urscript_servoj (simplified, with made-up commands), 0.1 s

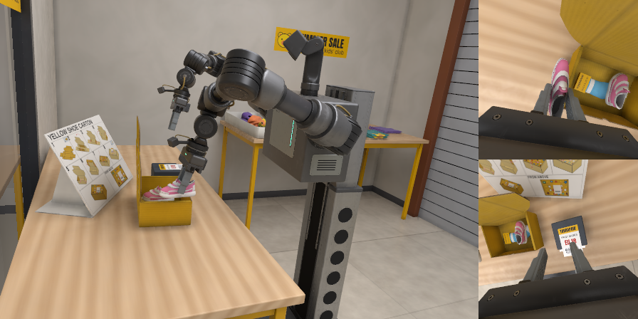R joints 130 53 -111 122 -72 15 -18, 487 -309 249, 26 17 -95, 0 -98 -17, 44. L joints 116 14 -114 117 -69 -4 16, 512 116 143, 32 3 -95, 8 -100 0, 27. Torso joints 652. Base. Camera 696 1188 550, -31 -91 -27, -95 30 9
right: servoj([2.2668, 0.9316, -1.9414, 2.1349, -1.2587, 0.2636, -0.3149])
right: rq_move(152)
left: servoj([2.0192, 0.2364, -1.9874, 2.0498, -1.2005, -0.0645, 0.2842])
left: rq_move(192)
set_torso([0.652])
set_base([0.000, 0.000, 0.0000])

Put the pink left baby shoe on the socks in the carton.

right: servoj([2.2661, 0.9325, -1.9414, 2.1360, -1.2577, 0.2630, -0.3146])
left: servoj([1.9871, 0.0817, -1.9656, 1.8735, -1.1867, -0.0275, 0.2270])
left: rq_move(209)
set_base([0.000, 0.000, -0.0002])
